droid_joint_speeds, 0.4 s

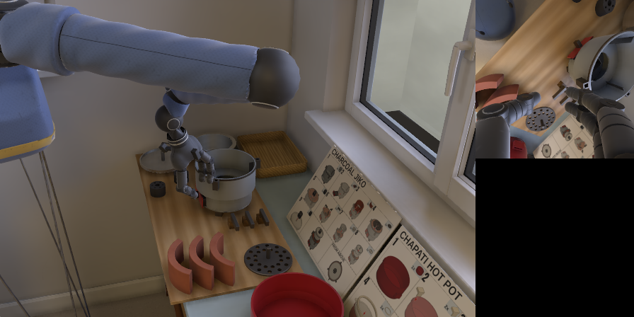R joints 84 45 -118 133 -64 -45 147, 550 -198 971, 34 3 -94, 85 42 32, 45, tips 0 -37 177, 15 29 179, -15 30 178. Torso joints 924. Camera -96 -1410 1847, 47 73 -50, 84 -54 1

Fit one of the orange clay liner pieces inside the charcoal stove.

[-0.03, 0.52, -0.04, -0.02, 0.09, 0.16, 0.58, 0.80, 0.000, 0.015, -0.004, 0.000, -0.013, -0.004, 0.000, -0.009, -0.004, 0.004]
